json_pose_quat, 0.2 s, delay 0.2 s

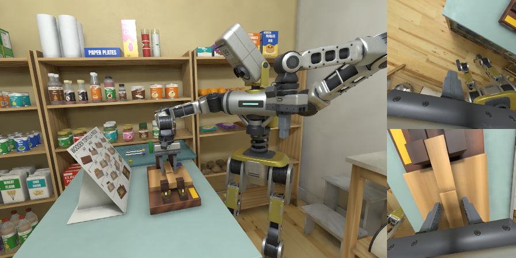R 408 -267 89, 0 0 -100, 76 -65 0, 46. L 380 200 287, 0 0 -100, -48 -88 0, 0. Base. Camera 1028 321 439, -80 -57 -20, -57 82 -4
{"right": {"position": [0.408, -0.267, 0.089], "rotation": [0.000, 0.909, 0.417, -0.001], "gripper": 0.046}, "left": {"position": [0.380, 0.200, 0.287], "rotation": [0.001, -0.969, 0.245, 0.000], "gripper": 0.000}, "base": [0.000, 0.000, 0.000]}

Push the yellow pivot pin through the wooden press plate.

{"right": {"position": [0.378, -0.319, 0.146], "rotation": [0.001, 0.941, 0.339, 0.000], "gripper": 0.042}}
